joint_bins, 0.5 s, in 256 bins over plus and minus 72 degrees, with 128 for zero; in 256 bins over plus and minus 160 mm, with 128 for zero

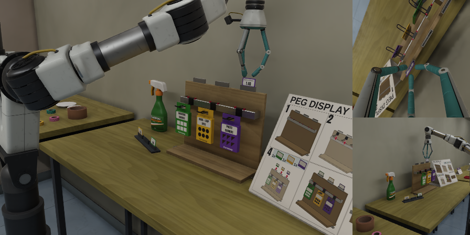R joints 118 33 -96 56 105 -111 20, 672 -343 348, -1 2 -100, 100 7 -1, 24, tips 0 -19 200, 16 9 200, -16 9 200. Torso joints 400. Base. Camera -191 -973 485, 63 73 -27, 76 -65 1

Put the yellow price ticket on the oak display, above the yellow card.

132 131 131 163 136 139 167 36 128 128 128 128 128 128 128 128 128 128 128 128 128
